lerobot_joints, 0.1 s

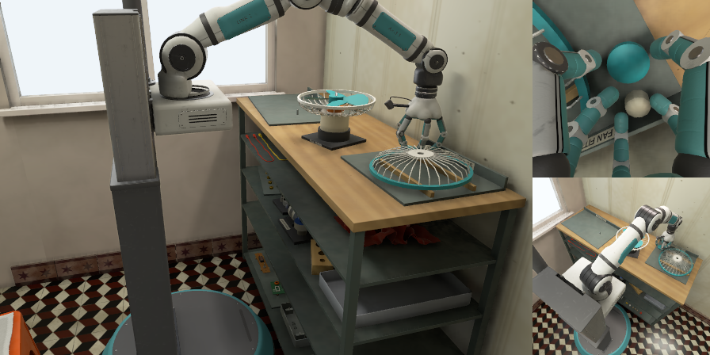R joints 11 56 66 0 58 -13, 727 -133 936, 0 0 -100, 100 3 0, 71, tips 0 -45 147, 54 -18 147, 25 34 147, -25 34 147, -10 -3 147. Torso joints 742. Base. Camera -49 -1188 1359, 25 88 -40, 96 -27 0
{"j1.pos": 11.4, "j2.pos": 56.3, "j3.pos": 66.0, "j4.pos": 0.2, "j5.pos": 57.6, "j6.pos": -13.0, "grip.pos": 45, "thumb_x.pos": 0.0, "thumb_y.pos": -44.9, "thumb_z.pos": 146.6, "index_x.pos": 54.4, "index_y.pos": -17.8, "index_z.pos": 147.0, "middle_x.pos": 25.3, "middle_y.pos": 34.3, "middle_z.pos": 146.8, "ring_x.pos": -24.9, "ring_y.pos": 34.5, "ring_z.pos": 146.7, "little_x.pos": -10.1, "little_y.pos": -3.4, "little_z.pos": 146.8, "t1.pos": 741.8, "forward.pos": 0.0, "left.pos": 0.0, "turn_left.pos": 0.0}

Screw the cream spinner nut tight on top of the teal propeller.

{"j1.pos": 11.4, "j2.pos": 56.7, "j3.pos": 66.0, "j4.pos": 0.2, "j5.pos": 57.2, "j6.pos": -13.0, "grip.pos": 45, "thumb_x.pos": 0.0, "thumb_y.pos": -45.0, "thumb_z.pos": 146.6, "index_x.pos": 54.3, "index_y.pos": -17.7, "index_z.pos": 147.0, "middle_x.pos": 25.0, "middle_y.pos": 33.9, "middle_z.pos": 146.7, "ring_x.pos": -24.5, "ring_y.pos": 34.7, "ring_z.pos": 146.6, "little_x.pos": -9.7, "little_y.pos": -3.3, "little_z.pos": 146.6, "t1.pos": 741.8, "forward.pos": 0.0, "left.pos": 0.2, "turn_left.pos": 0.0}
